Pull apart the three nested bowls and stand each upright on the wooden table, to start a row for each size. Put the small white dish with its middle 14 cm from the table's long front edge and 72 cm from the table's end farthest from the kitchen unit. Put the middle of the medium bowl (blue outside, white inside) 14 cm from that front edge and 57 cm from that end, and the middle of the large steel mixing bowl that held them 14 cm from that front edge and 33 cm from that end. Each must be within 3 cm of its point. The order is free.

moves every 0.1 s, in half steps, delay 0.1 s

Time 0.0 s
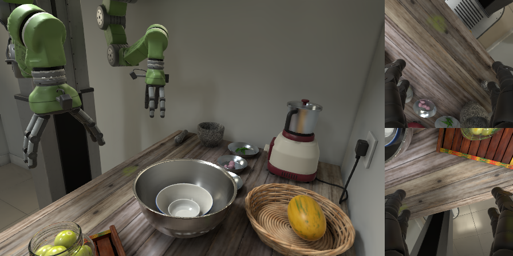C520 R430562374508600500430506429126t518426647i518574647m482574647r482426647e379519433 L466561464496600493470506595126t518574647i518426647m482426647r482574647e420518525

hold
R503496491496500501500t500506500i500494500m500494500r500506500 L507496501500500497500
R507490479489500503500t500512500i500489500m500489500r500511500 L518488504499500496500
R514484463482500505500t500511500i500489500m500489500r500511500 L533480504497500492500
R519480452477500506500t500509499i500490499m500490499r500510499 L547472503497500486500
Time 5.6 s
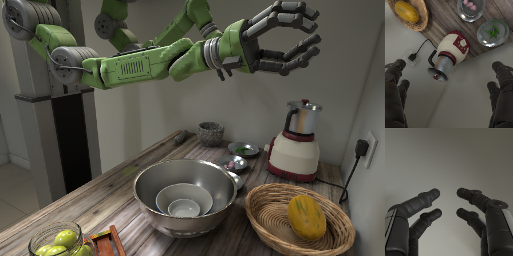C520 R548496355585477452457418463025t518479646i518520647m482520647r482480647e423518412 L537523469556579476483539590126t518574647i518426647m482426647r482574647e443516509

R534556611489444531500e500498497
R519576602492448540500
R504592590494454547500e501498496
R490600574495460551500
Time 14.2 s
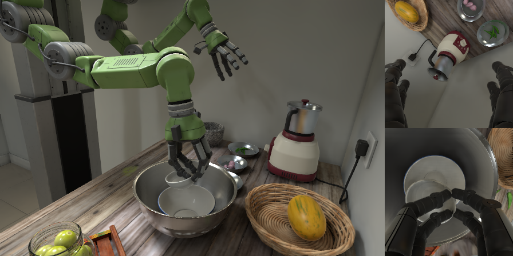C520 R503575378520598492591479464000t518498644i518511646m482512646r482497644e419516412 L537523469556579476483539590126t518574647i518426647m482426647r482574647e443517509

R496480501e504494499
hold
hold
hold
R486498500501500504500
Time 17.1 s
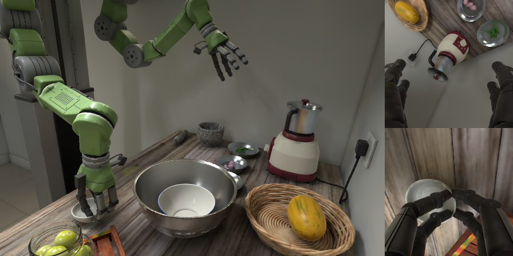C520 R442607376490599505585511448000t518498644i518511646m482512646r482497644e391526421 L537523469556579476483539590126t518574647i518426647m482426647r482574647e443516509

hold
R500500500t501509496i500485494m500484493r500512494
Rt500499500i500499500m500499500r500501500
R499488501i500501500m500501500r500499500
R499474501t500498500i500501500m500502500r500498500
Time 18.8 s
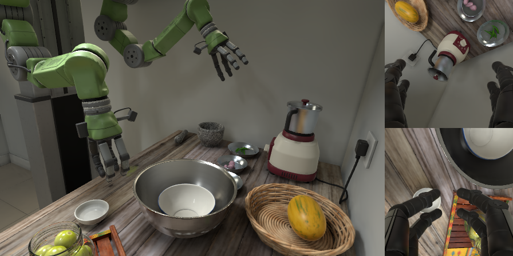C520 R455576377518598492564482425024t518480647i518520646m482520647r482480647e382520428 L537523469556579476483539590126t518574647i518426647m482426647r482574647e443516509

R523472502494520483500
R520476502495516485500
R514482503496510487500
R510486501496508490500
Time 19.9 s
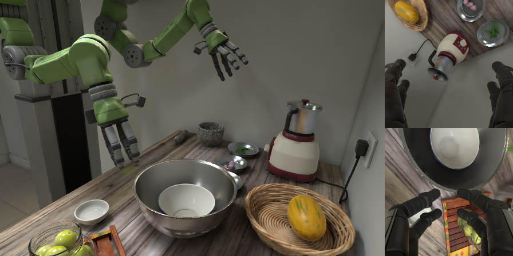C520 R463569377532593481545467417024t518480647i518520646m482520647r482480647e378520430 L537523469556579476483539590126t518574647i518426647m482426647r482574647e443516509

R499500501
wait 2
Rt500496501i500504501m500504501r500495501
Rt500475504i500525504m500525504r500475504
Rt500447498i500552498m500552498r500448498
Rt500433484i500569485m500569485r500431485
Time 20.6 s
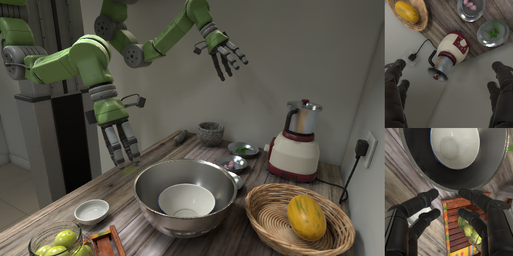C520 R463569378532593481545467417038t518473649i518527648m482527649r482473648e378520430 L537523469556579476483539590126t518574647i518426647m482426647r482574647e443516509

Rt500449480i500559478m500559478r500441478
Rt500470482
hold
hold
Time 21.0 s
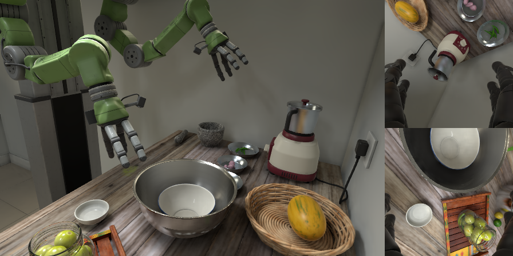C520 R463569378532593481545467417126t518409635i518598632m482598632r482402632e378520430 L537523469556579476483539590126t518574647i518426647m482426647r482574647e443516509

Rt500497496
R501498501500504497500t500512509i500486509m500485509r500514509
R507496501501508496500m500485509
R511494503504512493500
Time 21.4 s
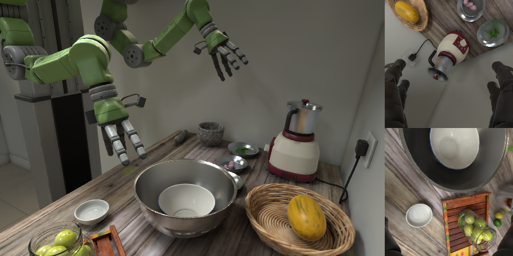C520 R463569378532593480544467416126t518403631i518600631m482599631r482401631e378520430 L537523469556579476483539590126t518574647i518426647m482426647r482574647e443516509

R518492504505516489500
R524490504507522484500i500498501
R530490504508526480500
R531488505510526479500
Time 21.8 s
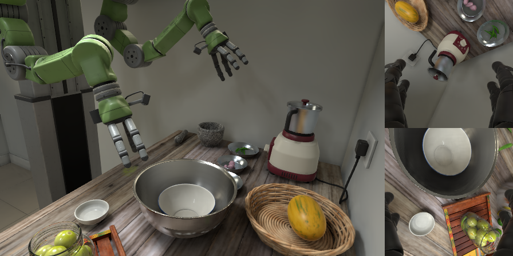C520 R467567378537591480531467411126t518412638i518588638m482588638r482412638e378520430 L537523469556579476483539590126t518574647i518426647m482426647r482574647e443516509

R533488507510528479500
R534490505510530481500
R535494506511530483500
R538500506514528486500
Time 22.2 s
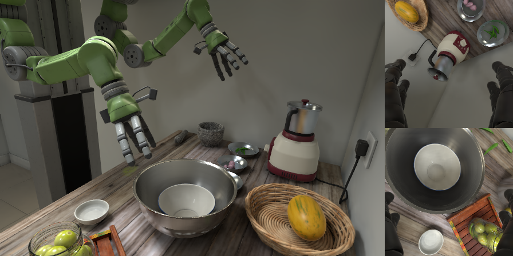C520 R475565379545586477506471404126t518412638i518588638m482588638r482412638e379521429 L537523469556579476483539590126t518574647i518426647m482426647r482574647e443516509

R541508506517528488500
R543514505518530493500
R541520506517528497500
R538522506517524500500
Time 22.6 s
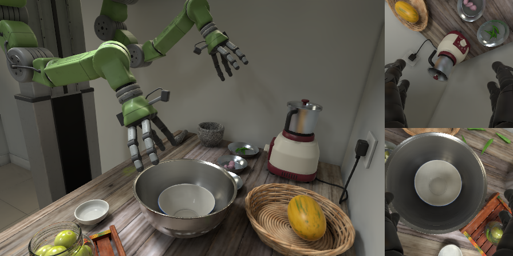C520 R484567380547585477482483403126t518412638i518588638m482588638r482412638e385521426 L537523469556579476483539590126t518574647i518426647m482426647r482574647e443516509

R533522504518520501500
R527520504516516501500
R521516504513512501500
R516512501508510500500
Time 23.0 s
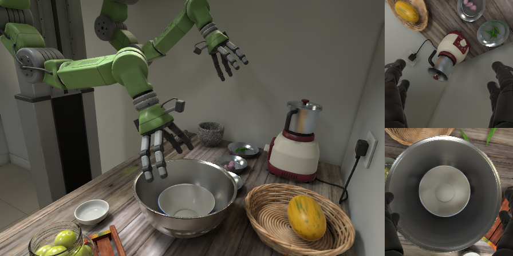C520 R492572381543588480467495406126t518412638i518588638m482588638r482412638e394521423 L537523469556579476483539590126t518574647i518426647m482426647r482574647e443516509

R510506501506506500500
R506502503503504500500
R501500501
hold
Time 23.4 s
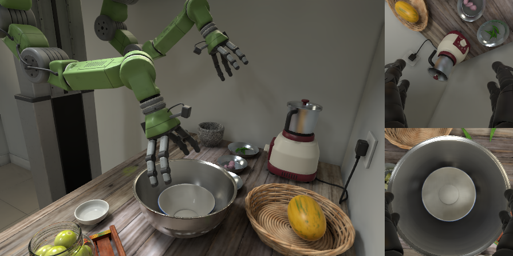C520 R495574381542589482462499408126t518412638i518588638m482588638r482412638e397520421 L537523469556579476483539590126t518574647i518426647m482426647r482574647e443516509

hold
R503512497
R508526497501500499500
R514542494
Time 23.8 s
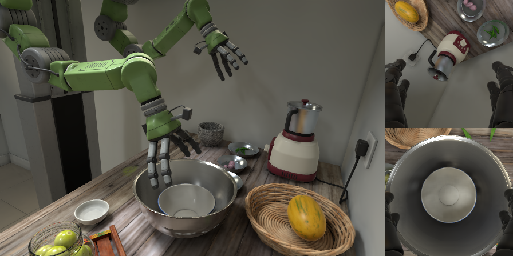C520 R496576380542589482462500408126t518412638i518588638m482588638r482412638e398520421 L537523469556579476483539590126t518574647i518426647m482426647r482574647e443516509

R518552493
R517558494
R514560494
R508556497
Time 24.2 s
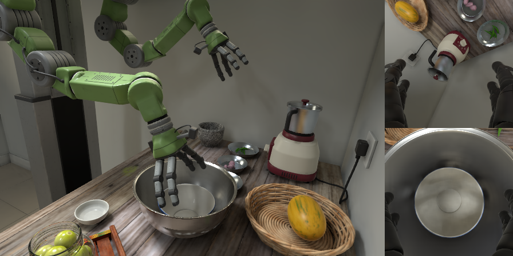C520 R500588379542589483462500408126t518412638i518588638m482588638r482412638e402522419 L537523469556579476483539590126t518574647i518426647m482426647r482574647e443516509

R501548499
R499538501
R496530501
R497522500
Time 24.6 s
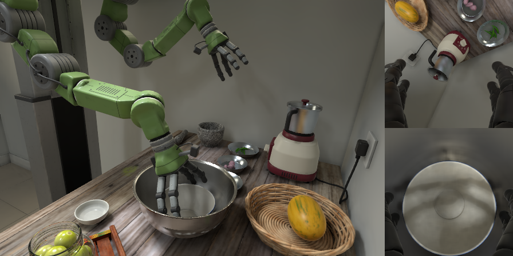C520 R501598379542589483462500408126t518412638i518588638m482588638r482412638e405524418 L537523469556579476483539590126t518574647i518426647m482426647r482574647e443516509

R497514500
R499506501
hold
hold
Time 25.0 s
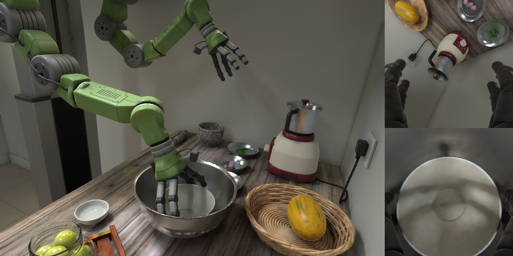C520 R501600379542589483462500408126t518412638i518588638m482588638r482412638e405524418 L537523469556579476483539590126t518574647i518426647m482426647r482574647e443516509

hold
Rt500506504i500495504m500496503r500505504
hold
Rt500506504i500495504m500496503r500506504
Rt500504503i500493504m500496503r500502501
Rt500504502i500493504m500501500
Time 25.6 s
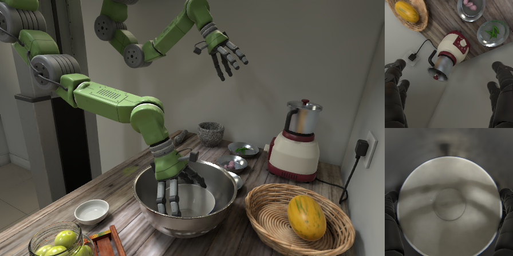C520 R501600379542589483462500408126t518419643i518583642m482584640r482416641e405524418 L537523469556579476483539590126t518574647i518426647m482426647r482574647e443516509

Ri500498501
Ri500492503m500492503r500509504
Rt500509503i500482506m500480507r500519507
Rt500516505i500471508m500471509r500529509
Rt500518505i500470508r500529508
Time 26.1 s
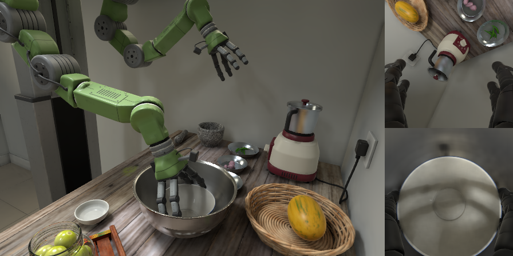C520 R501600379542589483462500408126t518421644i518579643m482579642r482421642e405524418 L537523469556579476483539590126t518574647i518426647m482426647r482574647e443516509

R500496500i500470508r500526508
R500488500
R500472500
R500454500
R496438501
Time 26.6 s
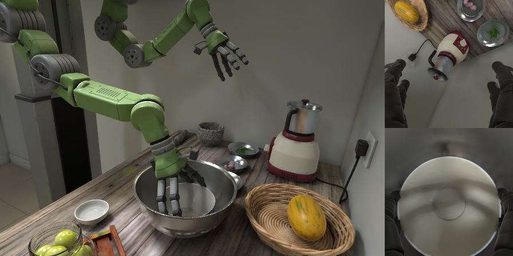C520 R501598379542589483462500408126t519422644i518579643m482578642r482422643e405524418 L537523468556579476483539590126t518574647i518426647m482426647r482574647e443516509

R497422500
R499416501
R500418500
R500426500
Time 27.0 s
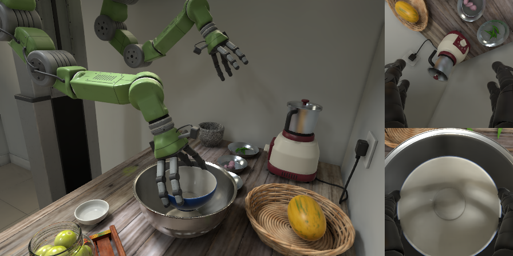C520 R500583379542589483462500408126t519422644i518579643m482578642r482422643e403521419 L537522469556579476483539590126t518574647i518426647m482426647r482574647e443516509

R500434500
R500446500
R500458500
R499472501
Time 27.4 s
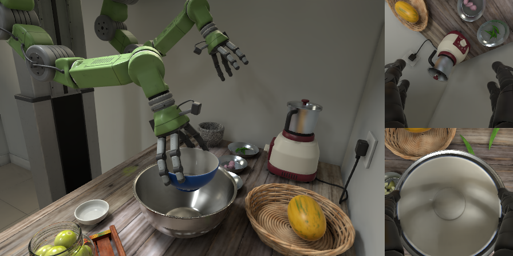C520 R501570379542589483462500408126t519422644i518579643m482578642r482422643e403518419 L537523469556579476483539590126t518574647i518426647m482426647r482574647e443516509

hold
hold
Rt499517506m500478508r500524508
R497496500
hold
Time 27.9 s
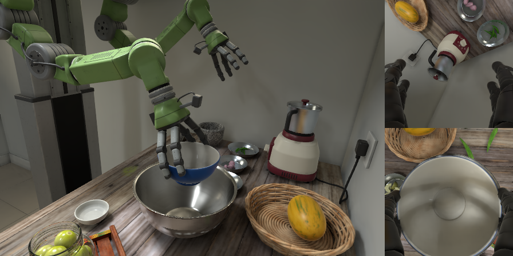C520 R501567379542589483462500408126t518422644i518579644m482579643r482421643e403517419 L537523469556579476483539590126t518574647i518426647m482426647r482574647e443516509

hold
hold
R497494500
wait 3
R485496510t500518505m501479507
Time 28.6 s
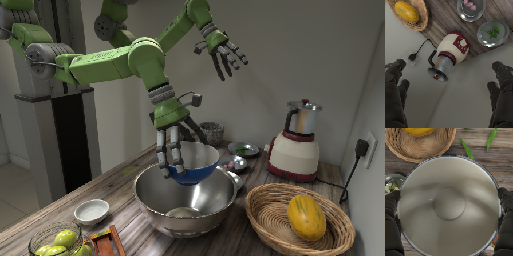C520 R501566378542589483462500408126t518422644i518579644m482579643r482421643e403517419 L537523469556579476483539590126t518574647i518426647m482426647r482574647e443516509

R472496520500498500500
R457496530
R446494539500496500500
R430494549
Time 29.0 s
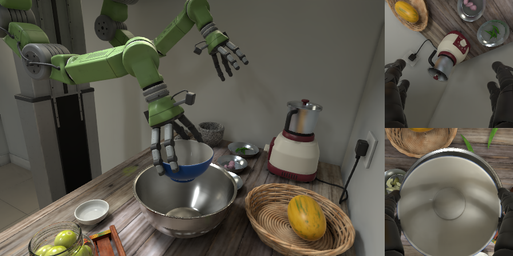C520 R496566382542589483462500407126t519422644i518579644m482579643r482421643e398518421 L537523469556579476483539590126t518574647i518426647m482426647r482574647e443516509

R422496555500496500500
R415498559500494500500
R413502561500492500500
R413510561501490501500
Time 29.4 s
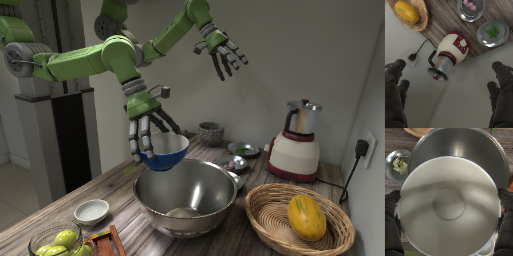C520 R480566394543589484466500406126t519422644i518579644m482579643r482421643e380518428 L537523469556579476483539590126t518574647i518426647m482426647r482574647e443516509

R415520562501486501500
R419534558500484500500
R425548552500484500500t499518506i501470508m501479507r501524508
R441562541501486501500
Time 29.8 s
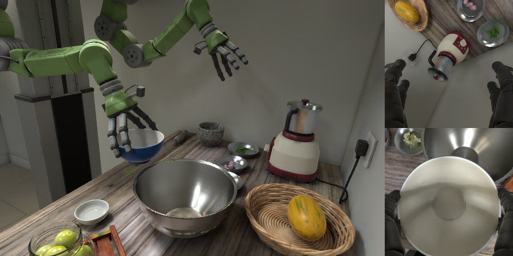C520 R462570407544589488474500403126t519422644i518579644m482579643r482421643e360515433 L537523469556579476483539590126t518574647i518426647m482426647r482574647e443516509

R459574528501492501500
R479576516500496500500
R487570507
R493560504t499519506i501469508m501480507r501523508
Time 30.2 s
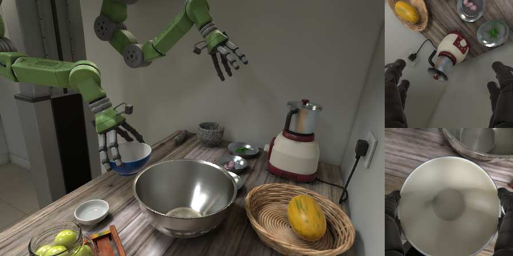C520 R453585413544589491481500402126t518422644i518579644m482579643r482421643e351515433 L537522469556579476483539590126t518574647i518426647m482426647r482574647e443516509

R494552503
R496542504
R494532503
R496522501
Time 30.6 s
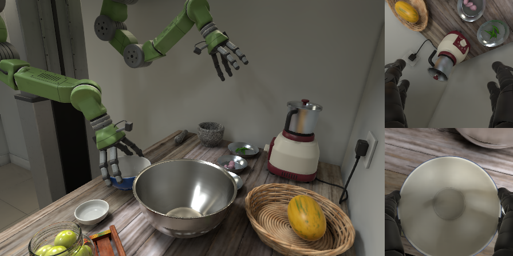C520 R452597414544589491481500402126t518422644i518579644m482579643r482421643e352518433 L537523469556579476483539590126t518574647i518426647m482426647r482574647e443516509

R497514500
hold
hold
R499502501t499514504i501477507m501485505r501518506
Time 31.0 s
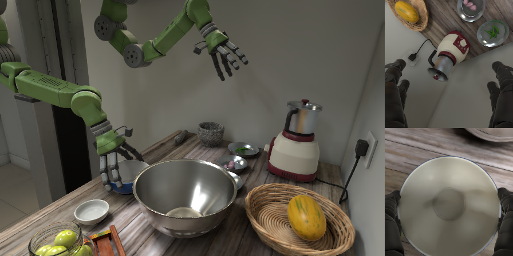C520 R452601414545589491481500402126t518422644i518579644m482579643r482421643e353519433 L537523469556579476483539590126t518574647i518426647m482426647r482574647e443516509

Rt500505502i500492503m500495502r500506503
R496492501t500499500i500501500m500501500r500499500
R497480500500500500500t500499499i500501499r500499499
R500460500t500498499i500501499m500501499r500499499e489504503 Le500498500
R503444500t500497498i500502498m500502498r500498498
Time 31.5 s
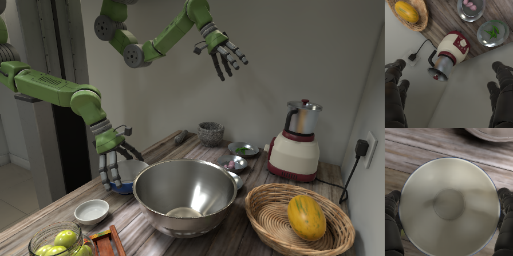C520 R452599414545589491481500402126t518421644i518581643m482581642r482419642e352518433 L537523469556579476483539590126t518574647i518426647m482426647r482574647e443516509

R508432494t500492495i500506496m500506496r500494496
R515426490t500492494i500507495m500508495r500493495
R524432484t500494496i500506496m500506497r500495497
R527444481m500503499r500497499
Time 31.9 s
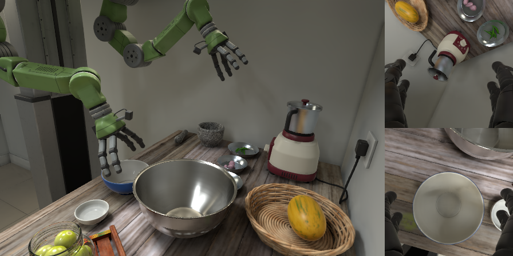C520 R454586413545589491481500402126t518414639i518585639m482586638r482414638e351517434 L537522469556579476483539590126t518574647i518426647m482426647r482574647e443516509

R524456484i500502499
R518468487
R510482493
hold
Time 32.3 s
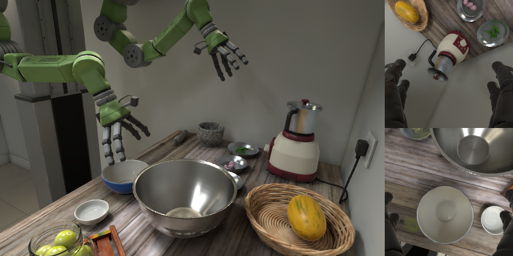C520 R459576409545589492481500402126t518411637i518589637m482589637r482411637e356517434 L537523469556579476483539590126t518574647i518426647m482426647r482574647e443516509

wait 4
R499500501
hold
R499500501
hold
hold
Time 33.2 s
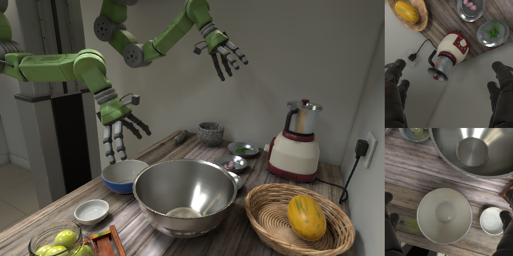C520 R459575409545589491481500402126t518411637i518589637m482589637r482411637e357517434 L537523469556579476483539590126t518574647i518426647m482426647r482574647e443516509

R508496489501502499500t500506504i500495504m500494504r500506504
R518490476501504496500t500511508i500489508m500488508r500512508e521518504 Le500498500
R528486463500508494500t500512508i500488508m500488508r500512508e530522504 Le500496500
R535482456501510493500t500511506i500487507m500488506r500512506
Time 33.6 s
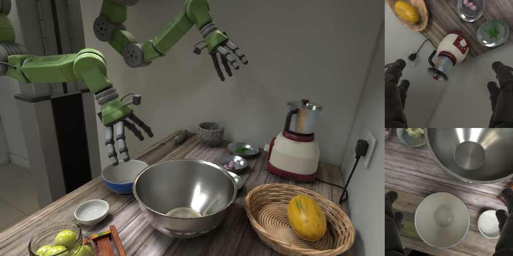C520 R462574405546588491479501402126t518419643i518583642m482582642r482418642e359518434 L537523469556579476483539590126t518574647i518426647m482426647r482574647e443516509

R540478450501510493500t500509502i500486503m500486503r500513503
R542480446500510492500t500507500i500487501m500487501r500513501
R540480444500512492500t500505500i500489500m500489500r500511500
R537482444501512490500t500503500i500489500m500489500r500511500
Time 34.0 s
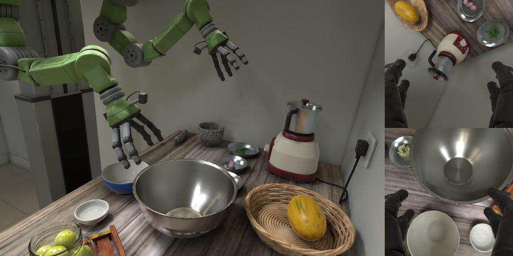C520 R471570394550586488472503404119t518431646i518565647m482565647r482435647e368521434 L537523469556579476483539590126t518574647i518426647m482426647r482574647e443516509

R534484441501512487500t500504500i500488500m500488500r500512500
R529486439501514484500t500509500i500488500m500488500r500512500
R522492437501514482500t500511500i500488500m500488500r500512500
R516498437502514480500t500511500i500488500m500488500r500512500
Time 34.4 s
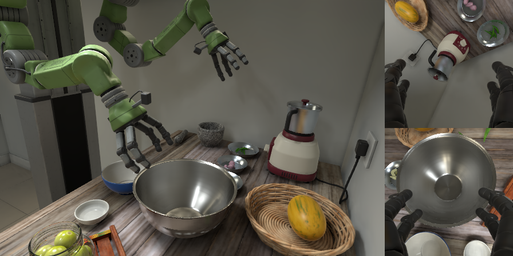C520 R479567381557581485464508407097t518439647i518552647m482551647r482449647e377523431 L537523469556579476483539590126t518574647i518426647m482426647r482574647e443516509

R509504442502514480500t500509500i500488500m500488500r500512500
R502508446501514479500t500509500i500488500m500488500r500512500
R496508449502514477500t500510500i500488500m500488500r500512500
R492512451502514477500t500510500i500495500m500495500r500505500
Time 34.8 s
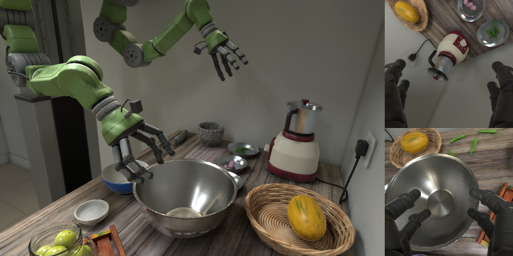C520 R481568368567572480456516411070t518451647i518537647m482537647r482463647e380525430 L537523469556579476483539590126t518574647i518426647m482426647r482574647e443516509

R494512452502512480500t500510500i500495500m500495500r500505500
R495512456501512482500t500511500i500497500
R495508465501510484500t500501500i500498500
R494506472501508487500t500505499i500490498m500490498r500510498
